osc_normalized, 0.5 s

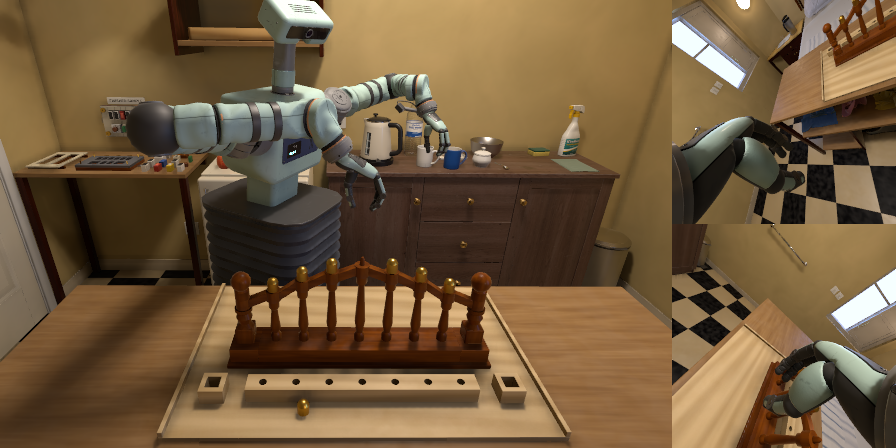R 414 -250 286, 0 0 -100, 94 34 0, 29, tips 13 18 105, 20 61 106, 5 60 105. L 416 249 287, 0 1 -100, -94 34 0, 29, tips 13 -19 105, 20 -60 105, 6 -60 105. Base. Camera 752 -975 611, -44 79 -42, 87 49 1

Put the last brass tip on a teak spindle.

[0.004, 0.009, 0.001, 0.000, 0.000, 0.000, 0.27, 0.000, 0.000, 0.000, 0.000, 0.000, 0.000, 0.000, 0.000, 0.000, 0.004, 0.008, -0.003, 0.000, 0.000, 0.000, 0.28, 0.000, 0.000, 0.000, 0.000, 0.000, 0.000, 0.000, 0.000, 0.000, -0.002, -0.003, 0.005]
